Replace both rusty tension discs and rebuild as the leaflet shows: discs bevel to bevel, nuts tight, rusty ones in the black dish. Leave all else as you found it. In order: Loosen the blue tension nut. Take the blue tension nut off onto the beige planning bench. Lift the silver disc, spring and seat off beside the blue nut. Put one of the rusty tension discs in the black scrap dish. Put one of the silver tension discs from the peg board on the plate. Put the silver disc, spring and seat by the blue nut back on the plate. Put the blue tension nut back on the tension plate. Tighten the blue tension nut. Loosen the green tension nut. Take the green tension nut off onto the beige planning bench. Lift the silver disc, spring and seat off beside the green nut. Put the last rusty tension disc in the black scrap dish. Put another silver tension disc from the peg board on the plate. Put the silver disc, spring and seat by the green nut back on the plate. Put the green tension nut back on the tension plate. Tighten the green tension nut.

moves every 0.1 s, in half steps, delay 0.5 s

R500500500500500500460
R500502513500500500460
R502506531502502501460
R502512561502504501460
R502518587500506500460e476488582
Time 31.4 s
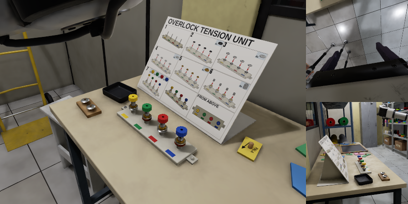C532 R517533208501600500562499422110e489496292

R504522605500508500469e467490600
R503522612499508502500e464502601
R505522614499508502500
R505524614500508500500
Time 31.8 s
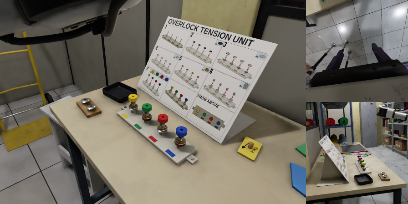C532 R517534214500600500561500421072e488497297

R504524615502508501500
R502524614502506501500
R503524612502506501500
R505524614500508500500e440504573
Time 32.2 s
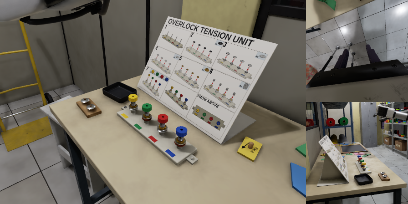C532 R518539236500600499557499418040e481497318

R505524614500508500500e434492568
R504526615500508500500e436502562
R503526612500508500500e441516556
R503528612500508500500
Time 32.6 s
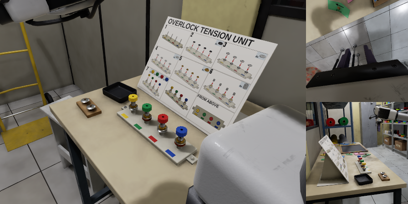C532 R519544259500600500553500415041e471502335

R503528612502508501500
R503528612502506501500
R504530611500506500500
R503530612500508500500
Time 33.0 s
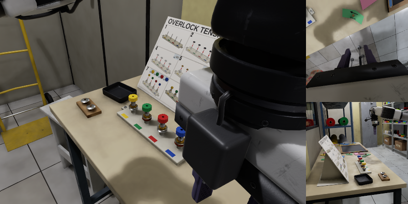C532 R520549282500600500547500412041e458503348

R503532612500508500500
R503532612501508498500
R504534611501508498500
R504536611500508500500
